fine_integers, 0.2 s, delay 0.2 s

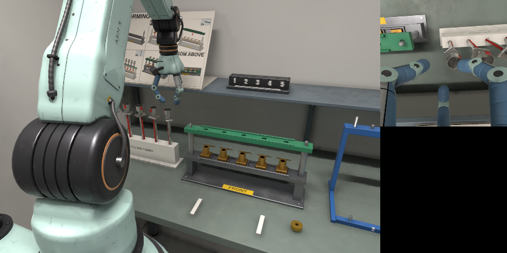R 514 124 270, 1 0 -100, 55 83 0, 46, tips 0 -31 147, 27 15 146, -27 16 147. Base. Camera -235 -282 558, 82 37 -42, 40 -92 -3
51356,12372,26981,9079,30026,34,4595,0,-3104,14677,2653,1531,14642,-2703,1571,14677,0,0,0

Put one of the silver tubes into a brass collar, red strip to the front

51508,13682,25972,8324,30200,144,4600,0,-3072,14692,2686,1541,14651,-2713,1537,14678,5,-1,0
